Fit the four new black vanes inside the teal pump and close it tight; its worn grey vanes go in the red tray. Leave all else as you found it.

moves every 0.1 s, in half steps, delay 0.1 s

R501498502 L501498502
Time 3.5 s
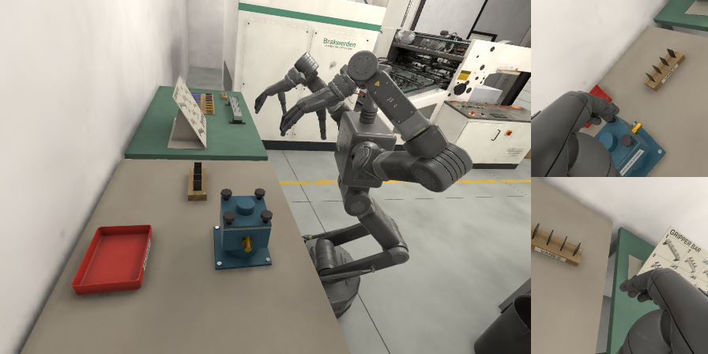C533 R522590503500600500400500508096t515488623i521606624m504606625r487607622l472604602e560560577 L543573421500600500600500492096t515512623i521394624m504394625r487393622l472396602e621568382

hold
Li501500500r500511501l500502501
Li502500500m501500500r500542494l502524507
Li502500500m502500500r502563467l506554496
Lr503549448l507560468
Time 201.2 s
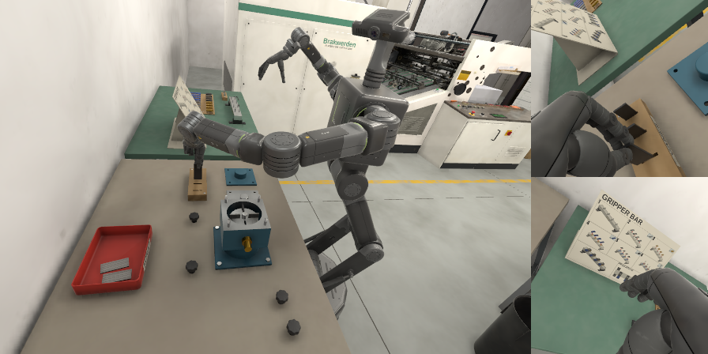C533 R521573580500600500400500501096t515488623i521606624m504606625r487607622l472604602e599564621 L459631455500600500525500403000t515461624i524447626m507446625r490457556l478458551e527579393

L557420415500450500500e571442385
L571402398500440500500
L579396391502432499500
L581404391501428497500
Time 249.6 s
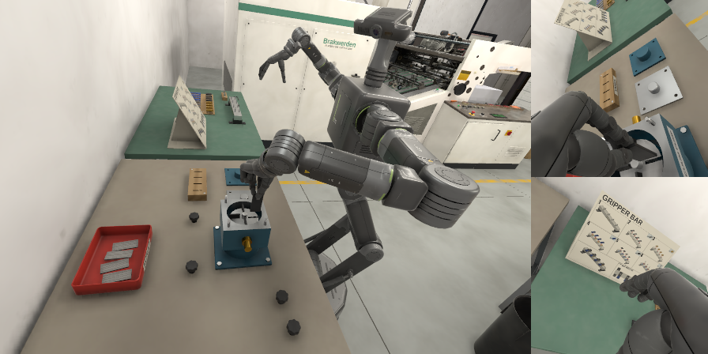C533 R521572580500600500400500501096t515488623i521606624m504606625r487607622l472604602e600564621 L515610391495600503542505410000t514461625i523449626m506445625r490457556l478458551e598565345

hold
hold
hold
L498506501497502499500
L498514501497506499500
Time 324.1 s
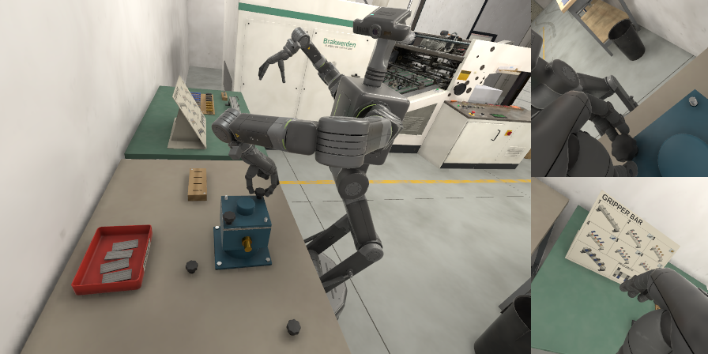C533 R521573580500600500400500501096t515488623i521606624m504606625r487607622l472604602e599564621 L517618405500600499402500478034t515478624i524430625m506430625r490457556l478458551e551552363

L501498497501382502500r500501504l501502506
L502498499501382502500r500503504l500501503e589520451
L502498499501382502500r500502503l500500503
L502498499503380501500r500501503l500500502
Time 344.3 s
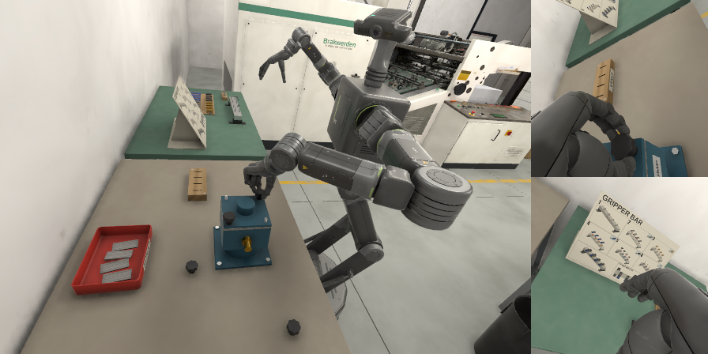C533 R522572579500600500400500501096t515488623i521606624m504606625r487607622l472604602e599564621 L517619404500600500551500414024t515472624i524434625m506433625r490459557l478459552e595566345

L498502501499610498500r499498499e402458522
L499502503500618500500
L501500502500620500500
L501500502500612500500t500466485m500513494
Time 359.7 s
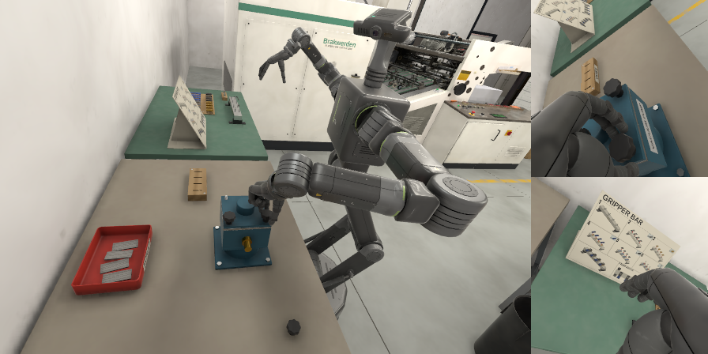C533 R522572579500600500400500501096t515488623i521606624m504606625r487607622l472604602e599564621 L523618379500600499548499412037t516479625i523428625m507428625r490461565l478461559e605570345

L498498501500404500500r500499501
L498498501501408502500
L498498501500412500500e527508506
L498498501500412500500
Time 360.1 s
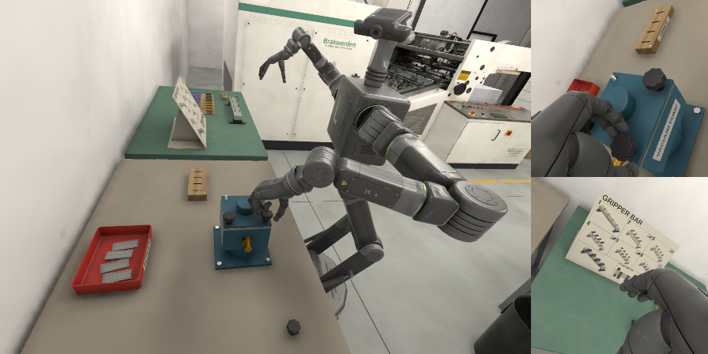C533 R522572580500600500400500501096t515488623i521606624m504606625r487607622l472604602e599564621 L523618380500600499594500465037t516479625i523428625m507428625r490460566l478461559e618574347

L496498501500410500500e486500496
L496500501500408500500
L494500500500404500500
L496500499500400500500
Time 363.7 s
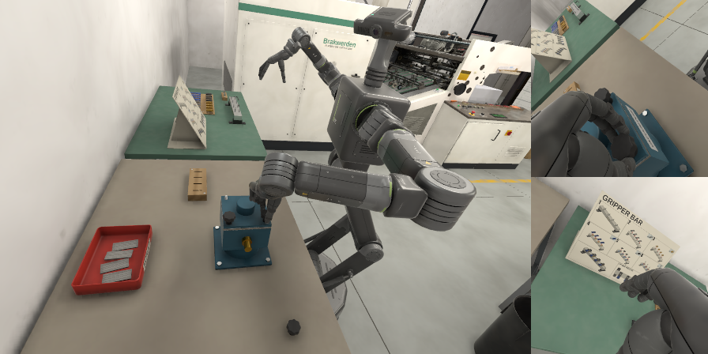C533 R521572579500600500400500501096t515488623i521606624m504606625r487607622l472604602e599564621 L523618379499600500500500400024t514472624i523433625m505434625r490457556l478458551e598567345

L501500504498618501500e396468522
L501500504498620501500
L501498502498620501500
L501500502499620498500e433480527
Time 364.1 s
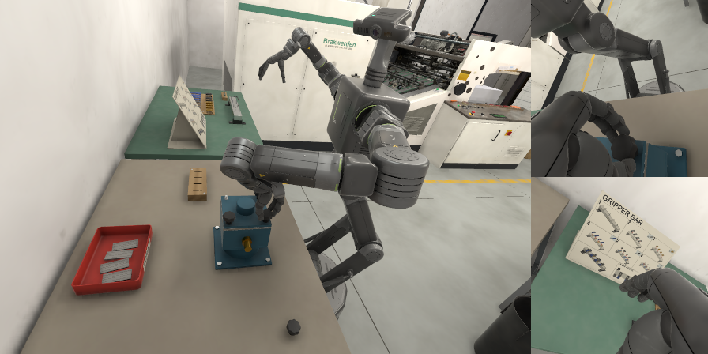C533 R521573579500600500400500501096t515488623i521606624m504606625r487607622l472604602e599564621 L523618379499600501422500437024t514473624i523434625m505435625r490457556l478458551e576560349

L501498502499596498500t500489498i499505499m500504499
L503498501498556501500t499500500i500501500m500501500
Lt499501500i500499500m500499500
L502500499499498503500t499501500i500499500m500498500
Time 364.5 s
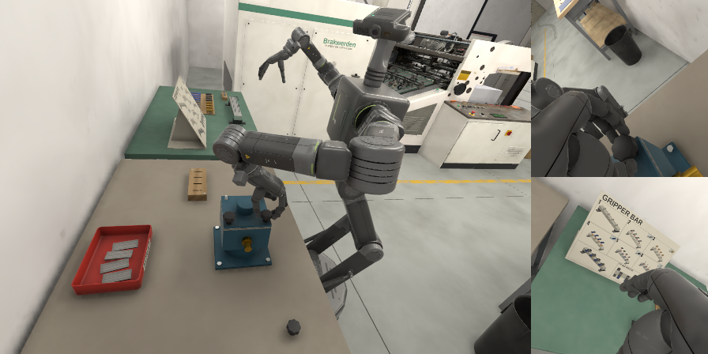C533 R521573580500600500400500501096t515488623i521606624m504606625r487607622l472604602e599564621 L523618380501600501401501490026t515475625i523433625m505434625r490457556l478458551e566557353

L500500500501466502500t499501500i500498500m500497500
L500500500500420500500t500502500i500497500m500497500
L499500498500390500500t500504499i500495500m500496500r500502504l501502502e552514477
L501500497500382500500i500497500r500501503l500501502
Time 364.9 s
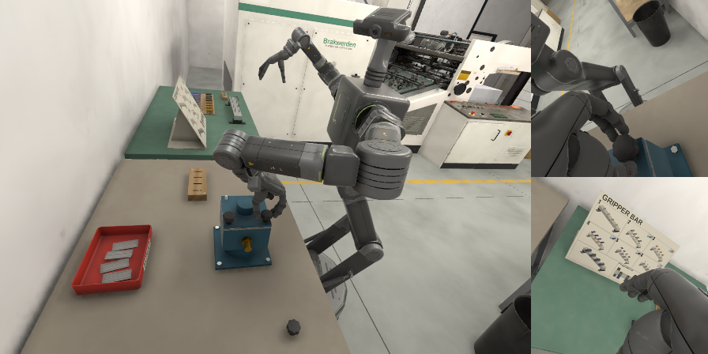C533 R521573580500600500400500501096t515488623i521606624m504606625r487607622l472604602e599564621 L523618380500600500412500453032t514477625i523430625m506431625r490457556l478458551e569559352

L501498497500380500500t501501500m501497500r500502507l500501504
L502498499500380500500r500500504l500501503
L502498499499378503500r500500504l501502504
L501498502499378503500r500500502l501501503e617540491
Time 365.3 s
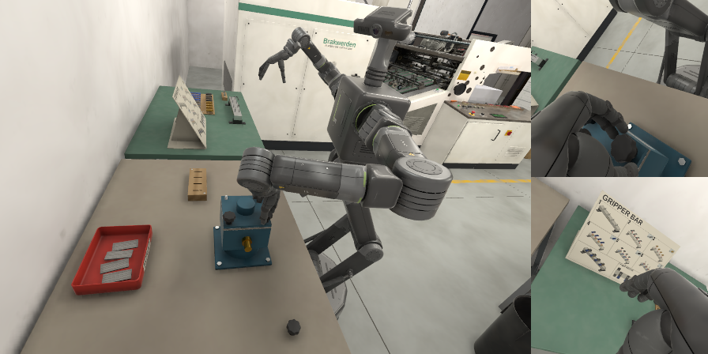C533 R521573579500600500400500501096t515488623i521606624m504606625r487607622l472604602e600564621 L523618379501600500482500402037t515479624i523428625m506427625r490459562l478460555e586563346

L501498502501382502500i500499500r500500502l501501504e609544499
L498498501501386502500l500500502
L498496501501394502500r500501501l500500502e583532512
L499498503501404502500r500501501
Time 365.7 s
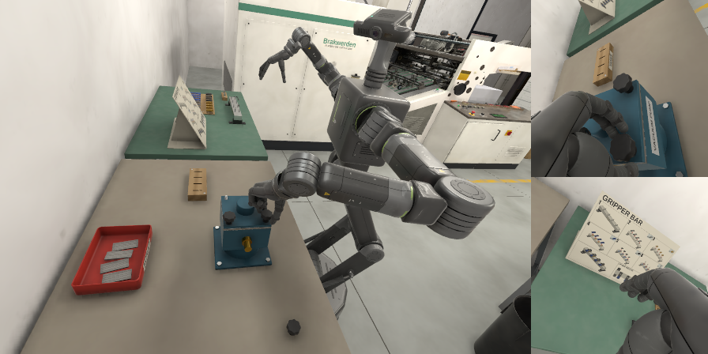C533 R522572579500600500400500501096t515488623i521606624m504606625r487607622l472604602e599565621 L523619379500600499563499422037t515479624i523427625m506427625r490459565l479461559e609571346

L497498503501408502500
L498500501500410500500e530506507
L496498501500414500500
L496498501500414500500e489502497
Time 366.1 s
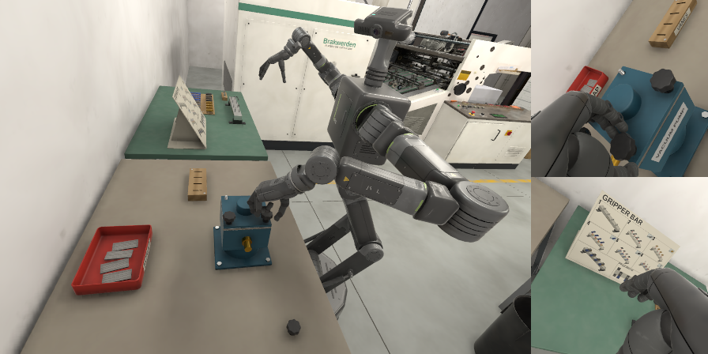C533 R522572580500600500400500501096t515488623i521606624m504606625r487607622l472604602e599564621 L523618380500600499598500479037t515479624i523427625m506427625r490460566l479461560e619574348

L498502501500410500500
L496500499500406500500
L496498499500402500500
L496498499500396500500
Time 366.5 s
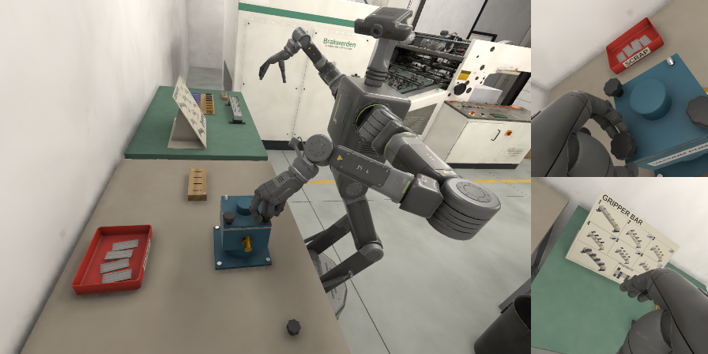C533 R522572580500600500400500501096t515488623i521606624m504606625r487607622l472604602e599564621 L523618380500600500590500545037t515479624i523427625m506427625r490460566l479461560e613572346

L496500499499390498500
L496500499499386498500
L497500499499382498500t500496500i500503500m500503500e370454526
L498500501499380498500t500495500i500505500m500505500
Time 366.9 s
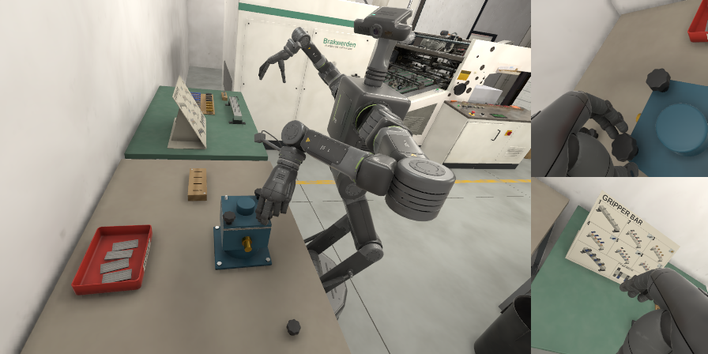C533 R521573580500600500400500501096t515488623i521606624m504606625r487607622l472604602e599564621 L523618380499600501528500596037t515479625i523427625m506427625r490460566l479461560e587564346

L499496498499388496500t500495500i500505500e412470532
L500498500501432496500t500495500i500505500m500505500
L500498500t500501500i500505500m500505500
Lt500498500i500501500m500501500
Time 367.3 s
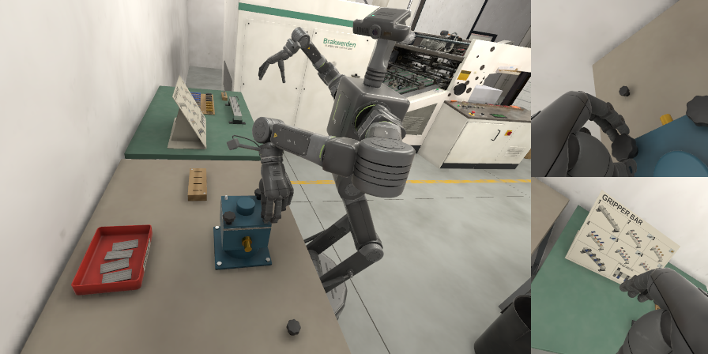C533 R521573580500600500400500501096t515488623i521606624m504606625r487607622l472604602e599564621 L522618380500600500466500594027t515474625i524432626m507432626r490460566l479461560e570558352

L502500499500500500500t501489497i499504498m500504498r500500499l500500498
Lt502480495i499507498m499507497r500500497l501500497
Lt502477492i499509497m499509496
L500500500500512500500t502478493r500500497l501499497
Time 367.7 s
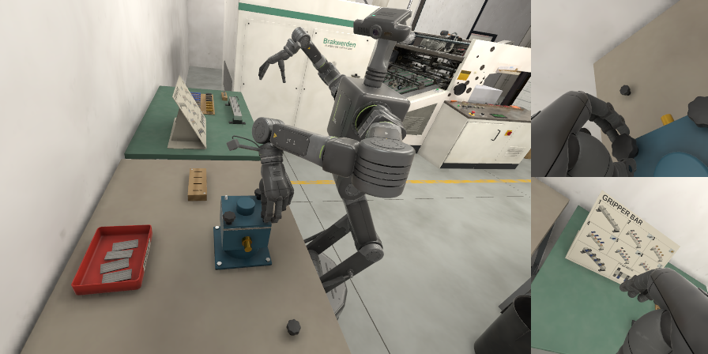C533 R521573580500600500400500501096t515488623i521606624m504606625r487607622l472604602e599564621 L523618380500600500466500594025t515473624i524433625m506434625r490460564l479461558e569558352

L500500500500554500500i498511497m500510496r500500497
L501500497502598499500m500510497l500500498
L501500497502616499500r500500497l500500498
L500500500500620500500
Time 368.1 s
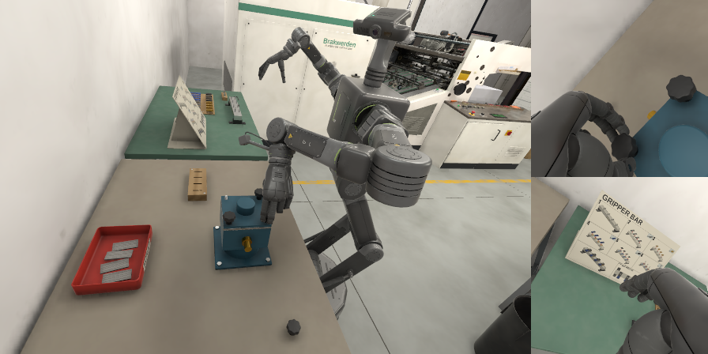C533 R521573580500600500400500501096t515488623i521606624m504606625r487607622l472604602e599564621 L523618380501600501514499599024t515472624i523433625m506434625r490460560l479460555e577560349

L500500500500616500500r500499497l500499498
L500500500501612502500
L500500500501604502500
L500500500501596502500r500499499l500499498
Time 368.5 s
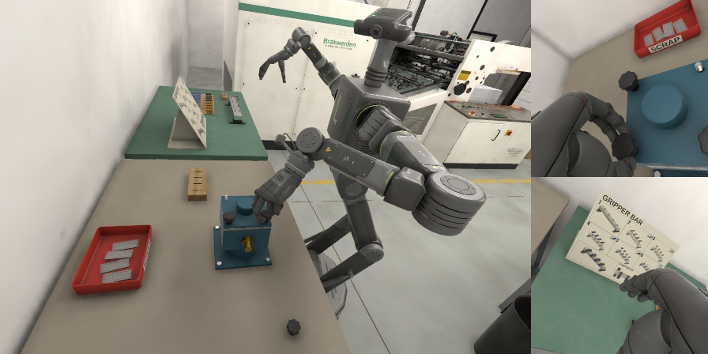C533 R522572579500600500400500501096t515488623i521606624m504606625r487607622l472604602e599564621 L523618380501600500584500555024t516472624i523433625m506434625r490459557l479459553e603569345

L498500501500590500500
L499500503502588499500e541514510
L499500503502586499500t501479494i499512497m500510496r499499499
L498500501503588501500e501506502
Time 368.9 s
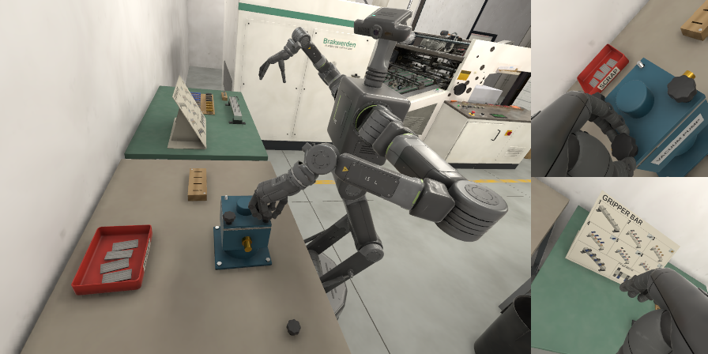C533 R522572579500600500400500501096t515488623i521606624m504606625r487607622l472604602e599564621 L523618379500600499600500491024t515472624i523433625m506434625r490458557l478459551e618574347

L500500500502588499500
L499500503502588499500
L499500503500594500500
L501500502500604500500
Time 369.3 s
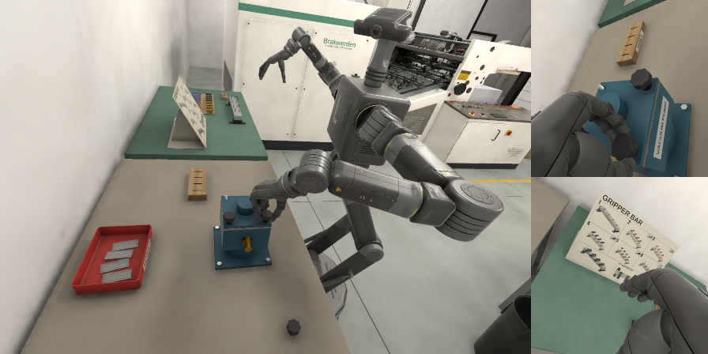C533 R522572579500600500400500501096t515488623i521606624m504606625r487607622l472604602e599564621 L523618379500600500573500432024t514472624i524434625m506434625r490457556l478459551e615573347

L501500502499612498500
L501500502500616500500
L501500502500620500500
L501500502500620500500e392464515
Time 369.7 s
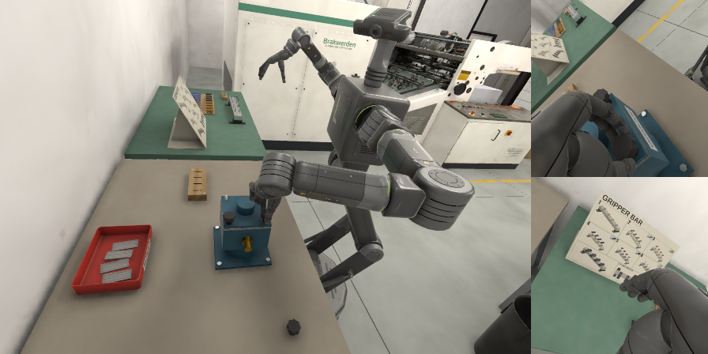C533 R521573579500600500400500501096t515488623i521606624m504606625r487607622l472604602e599564621 L523618379499600500498500400024t514473624i524434625m506434625r490457556l478459551e597567345

L501500502500620500500
L501500502498620501500e410472526
L501500502498622501500
L503500501498620501500t502479493i499510497m500508497e435480527
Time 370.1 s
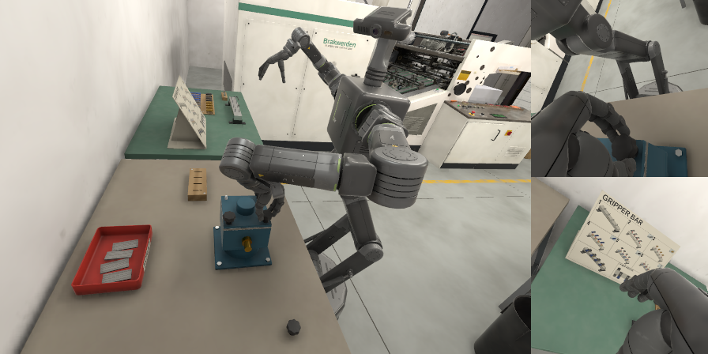C533 R521573579500600500400500501096t515488623i521606624m504606625r487607622l472604602e600564621 L522618380499600501421500439024t515473625i524434625m506434625r490457556l478459551e575560349

L503500501499592498500t501490498i499505499m500504499
L502500499497550499500t499500500i499500500m500499500
L502500499498516501500t499501500i500499500
L502500499499496503500t499501500i500498500m500498500
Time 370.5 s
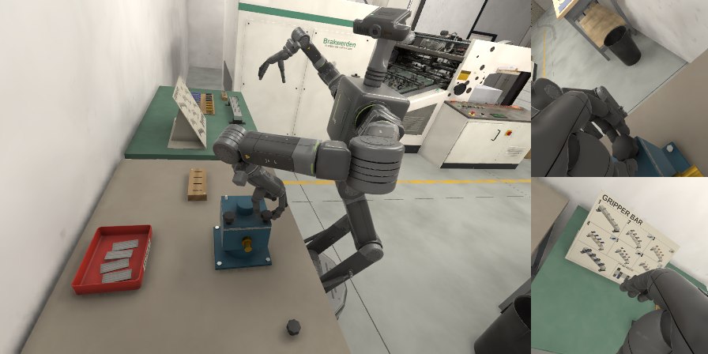C533 R521573580500600500400500501096t515488623i521606624m504606625r487607622l472604602e599564621 L523618380501600500401501490027t515475625i524433626m506433625r490457556l478459551e566557353

L500500500501460502500t499501500i500498500m500498500
L500500500500416500500t499502500i500497500m500496500
L501500497500388500500t500505499i500496500m500496500r500502503l500501501
L501500497500380500500t501504499r500502506l501502505
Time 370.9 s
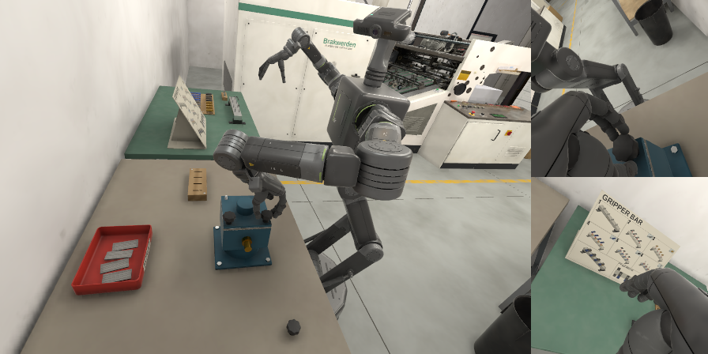C533 R521573580500600500400500501096t515488623i521606624m504606625r487607622l472604602e599564621 L523619380500600500413500451032t514477625i524430625m506430625r490458556l478459551e569559352

L501498497501380502500t501501500m500498500r500502506l500501504
L500498500501380502500r500500503l500500504
L500498500500380500500t500499500r500500502l500501504
L501498502500382500500r500500502l501501504e611534494
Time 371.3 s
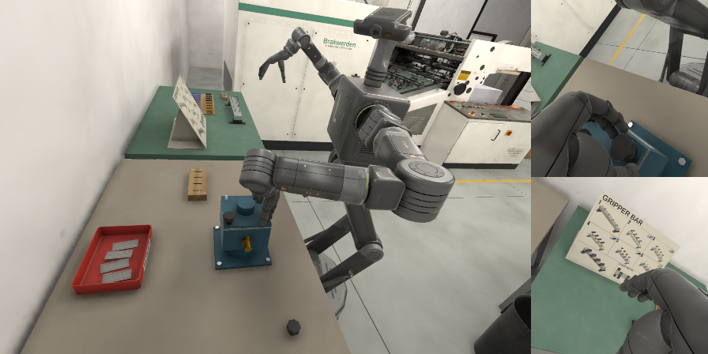C533 R521572579500600500400500501096t515488623i521606624m504606625r487607622l472604602e599564621 L523619379500600500484500401037t515479625i524428625m506428625r490460562l478460556e587564346

L501498502501382502500r500500502
L499498503501386502500r500500502e601542508
L498496501499394503500r500500502
L496498501499404503500
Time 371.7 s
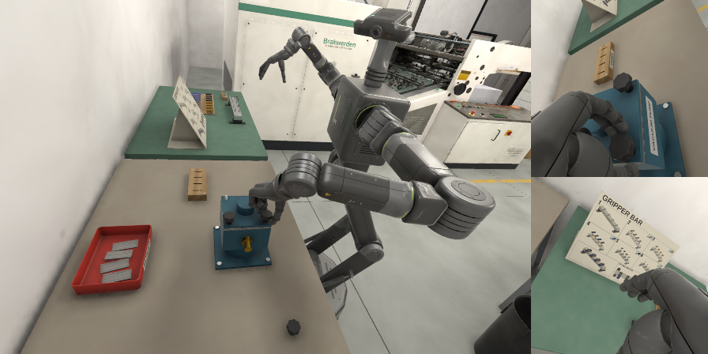C533 R522572579500600500400500501096t515488623i521606624m504606625r487607622l472604602e599564621 L523619379500600500565500424037t515479624i524428625m506428625r490460565l479461559e609572346

L498500501500408500500
L497498503501412502500e525506507
L497498503501414502500
L498498501500412500500e489502497
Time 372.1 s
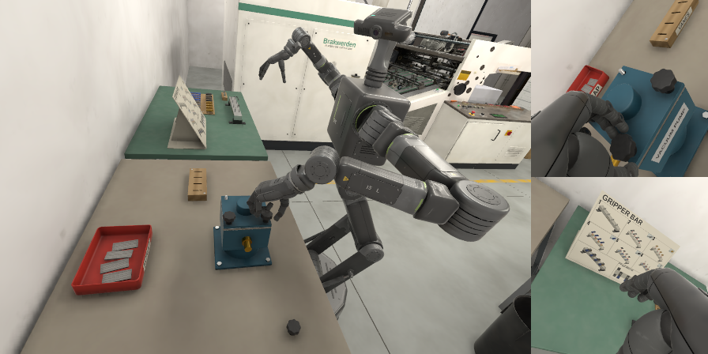C533 R522573580500600500400500501096t515488623i521606624m504606625r487607622l472604602e599564621 L523619380500600499598500480037t515479624i524428625m506428625r490460566l479461559e619574348

L497498499500410500500
L496498499500406500500
L496502499500402500500
L496500499500396500500
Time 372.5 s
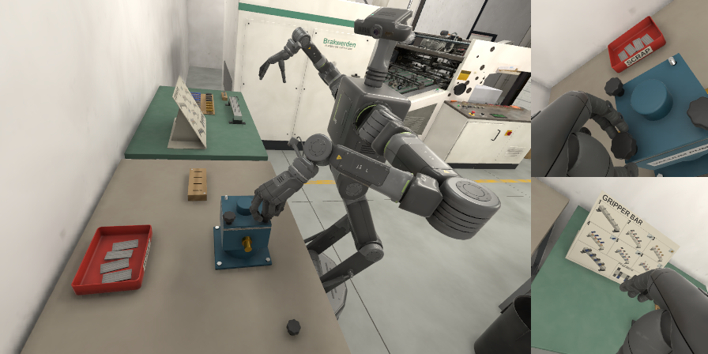C533 R522572580500600500400500501096t515488623i521606624m504606625r487607622l472604602e599564621 L523618380500600500588500547037t515479624i524428625m506428625r490460566l479461559e612572346

L496500499499390498500
L496500501499384498500e359452517
L498500501499382498500t500496500i500504500m500503500
L497496499499380498500t500495500i500505500m500504500e391462532
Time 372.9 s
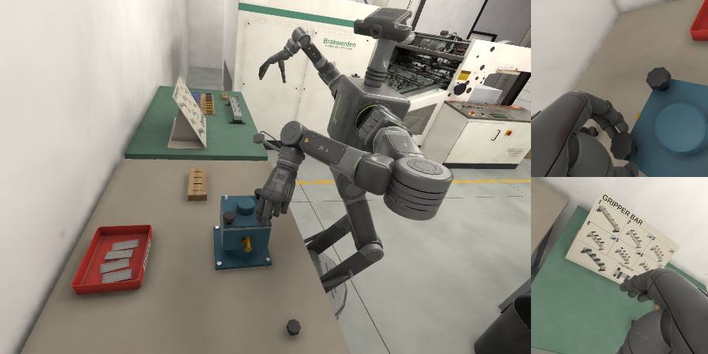C533 R521573580500600500400500501096t515488623i521606624m504606625r487607622l472604602e599564621 L523619380499600500526500597037t515479624i524428625m506428625r490460566l479461559e586563346

L500500500501394496500i500505500m500504500
L500498500499438496500t500496500i500506500m500504500e455482518
L502498499499480498500t500496500i500501500m500504500
L502498499t500501500m500502500
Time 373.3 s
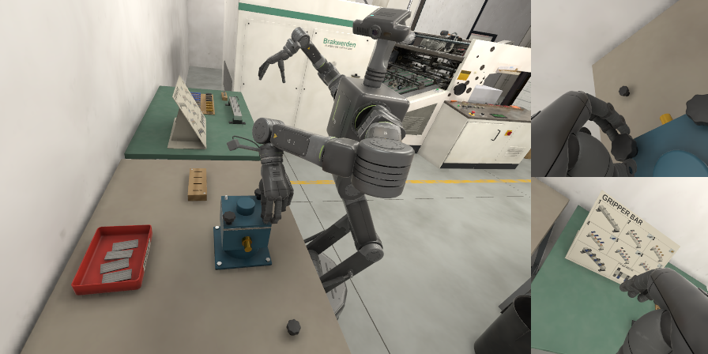C533 R521573580500600500400500501096t515488623i521606624m504606625r487607622l472604602e599564621 L523619380500600500467500594028t515475624i524433626m506432625r490460566l479461559e569558352

Lt501494499i499505499m500502499
L500500500500514500500t501486496i499509498m500505498r500500497l500500498
L500500500502556499500t501484496i499509498m500505498l501500497
L500500500502596499500t501484496i499510497m500506498r500500497
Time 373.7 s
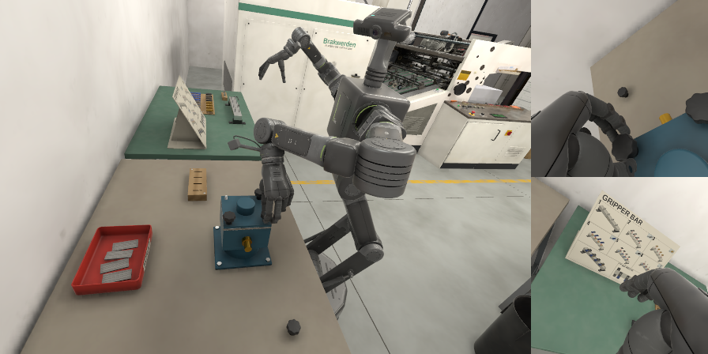C533 R521573580500600500400500501096t515488623i521606624m504606625r487607622l472604602e599564621 L523619380500600500475500597025t515473624i524434626m506434625r490460564l479461558e570557352

L500500500500610500500r500500497l501499497
L500500500500612500500t502482495i498511497m500508497
L500500500500612500500t502480494i498512497m500509497r500500497l500500498
L501500502501610502500t502479494r500499497l500500498
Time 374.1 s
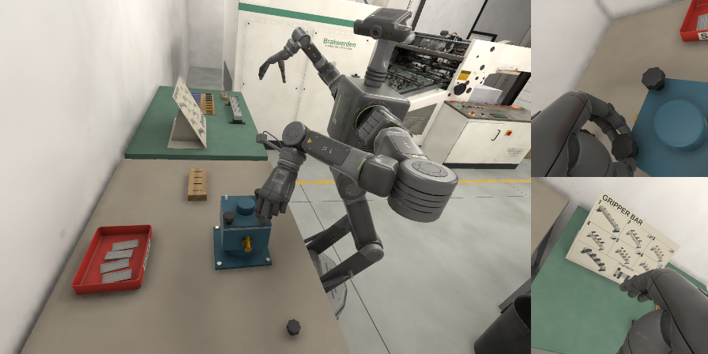C533 R522572579500600500400500501096t515488623i521606624m504606625r487607622l472604602e599564621 L523619380501600500553499585024t515473624i524434626m506434625r490460561l479460555e588564346

L501500502501602502500i498513496l500500498
L501500502500598500500m499509497r500499497l500499498
L499500503500594500500r500499498
L499500503502590499500
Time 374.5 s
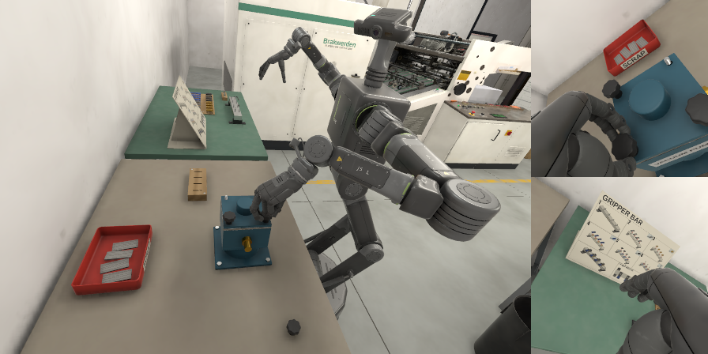C533 R522572579500600500400500501096t515488623i521606624m504606625r487607622l472604602e599564621 L523619379500600499597500525024t515472624i525434626m506434625r490459557l478460552e613573346

L500500500502588499500r500499499l500499499e527506506
L500500500502588499500
L498500501502588499500
L499500503502590499500e464498492
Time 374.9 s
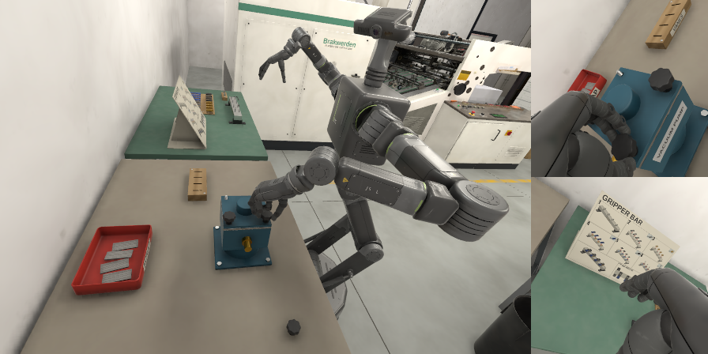C533 R521572580500600500400500501096t515488623i521606624m504606625r487607622l472604602e599564621 L523619379500600499592500461024t515472624i524434626m506434625r490458556l478459551e619574348

L501500502502596499500
L501500502500602500500
L499500503499608498500t503482495i498511497m500508497r499499499
L499500503499612498500t503480493i498512496m500509496
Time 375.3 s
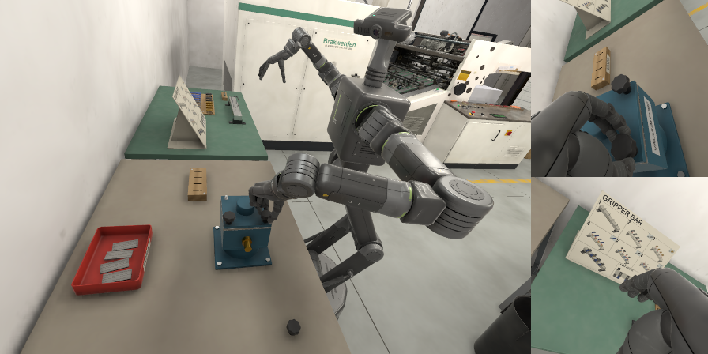C533 R521572579500600500400500501096t515488623i521606624m504606625r487607622l472604602e599564621 L523619379499600500543500410024t514472624i524434626m506434625r490458556l478459551e608571346

L501500502500614500500t503479493
L501500502500614500500m500509497
L501500502500614500500e404468520
L501500502500616500500
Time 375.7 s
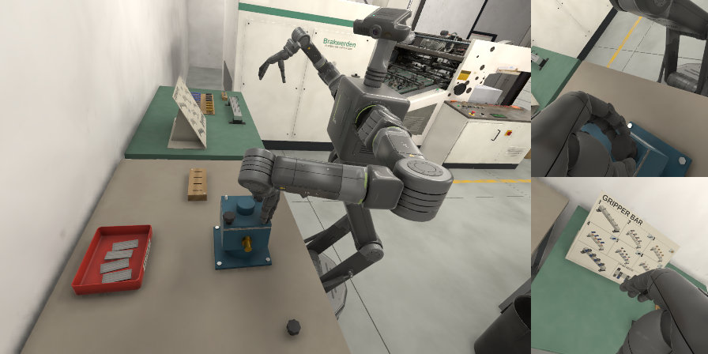C533 R521573579500600500400500501096t515488623i521606624m504606625r487607622l472604602e599564621 L523619379500600500461500408024t515473624i524435625m506435624r489457556l478458551e587564346

L500500500500614500500
L500500500500600500500t501485496i499507498m500505498
L502500499498566501500t499497500i500502500m500501500e463486516
L502498499498528501500t499501500i500499500m500499500
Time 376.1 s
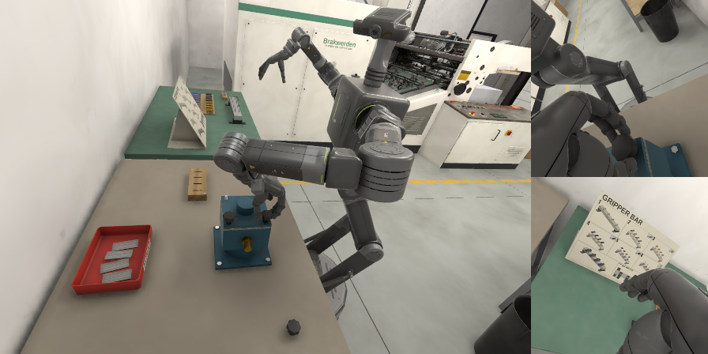C533 R521573580500600500400500501096t515488623i521606624m504606625r487607622l472604602e599564621 L523619380500600501408500462024t516474624i524434625m506435625r489457556l478458551e570560351

L502500499500502500500t499501500m500498500
L500500500500476500500t499501500i500498500m500498500
L500500500500432500500t499502500i500498500m500497500
L500500500500398500500t500504500i500495500m500496500r500501502l500501501
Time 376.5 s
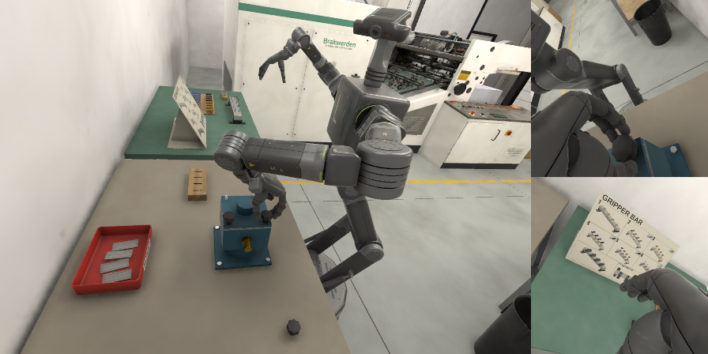C533 R521573580500600500400500501096t515488623i521606624m504606625r487607622l472604602e599564621 L523619380500600500411500455029t515477625i525432625m506433625r489457556l478458551e569559352

L501498497500384500500t500503500m500496500r501503503l500501503
L501498497500378500500t500501500i499497500r500502506
L502498499501378502500m501498500r500501504l501502506
L501498502501380502500l501500503
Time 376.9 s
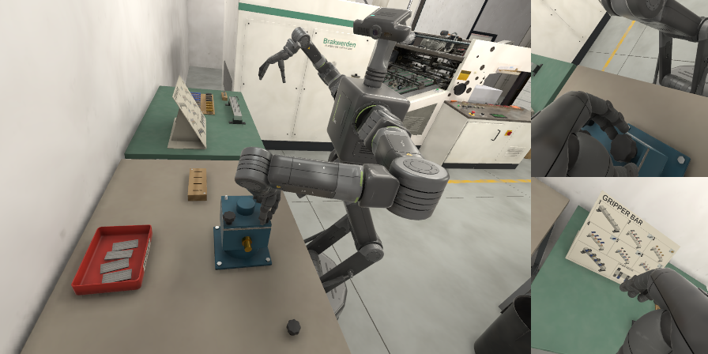C533 R521572579500600500400500501096t515488623i521606624m504606625r487607622l472604602e599564621 L523619379500600500476500403036t514479625i524428625m506428625r490460560l478460554e585564347

L501498502501378502500r500500502l500499503e613538498
L500498500501382502500t500495500i500504500m500503500r500500505l501500503
L498498501501390502500t500494500i500505500m500504500r500500504e587532510
L498498501501400502500t500494500i500505500m500504501
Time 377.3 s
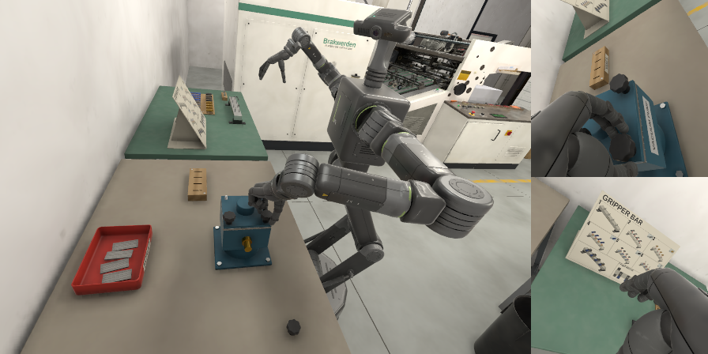C533 R522572579500600500400500501096t515488623i521606624m504606625r487607622l472604602e599564621 L523619379500600499560499420032t515477625i524430625m506429625r490460565l479460559e608571345

L497496503501432502500t500495500i500501500m500499500
L496498501503472501500t501499500i500501500m500501500
Lt502491498i499505499m500506498r500500499l500500499
L498500501500500500500t502482494i499509497m499509497r500500497l500500497
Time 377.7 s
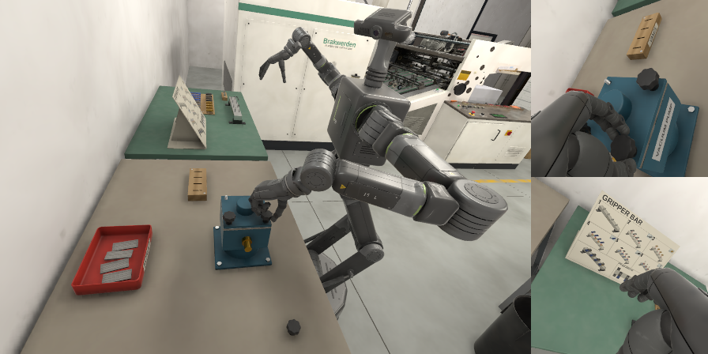C533 R522572580500600500400500501096t515488623i521606624m504606625r487607622l472604602e599564621 L523619380499600500586501450028t515474625i524432626m507430625r490460566l479461560e618573347

Lt502478493i499511497m499509497
Lr500500497l501500497
L496498501t502479493i498511497m500510497r500500497
Li498511497l501499498
